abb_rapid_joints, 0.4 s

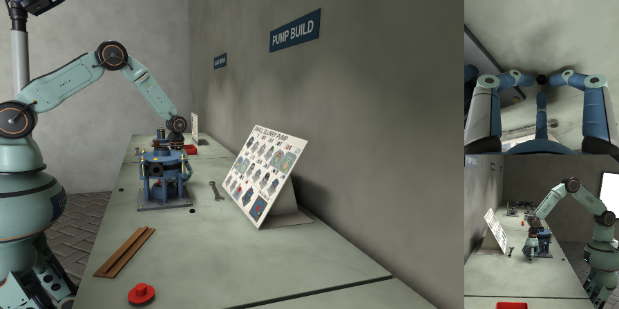R joints -13 45 94 -2 36 -19, 520 123 866, 0 0 -100, 83 55 1, 28, tips 0 -22 133, 20 11 133, -19 11 133. Torso joints 312. Base. Camera 412 -1109 1258, 27 94 -22, 96 -27 1
MoveAbsJ [-13.0,44.7,94.2,-1.7,35.9,-19.3], vmax, fine, tool0;
g_MoveTo 28.5;
Set_thumb [0.0,-22.3,132.8];
Set_index [19.5,10.8,132.6];
Set_middle [-19.2,11.0,132.6];
Set_torso [312.0];
Set_base [0.0,0.0,0.0];

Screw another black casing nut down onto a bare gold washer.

MoveAbsJ [-13.0,46.9,93.7,-1.8,34.3,-10.1], vmax, fine, tool0;
g_MoveTo 29.0;
Set_thumb [0.0,-22.6,132.3];
Set_index [19.4,11.6,132.4];
Set_middle [-19.5,10.6,131.9];
Set_base [0.0,0.2,0.0];
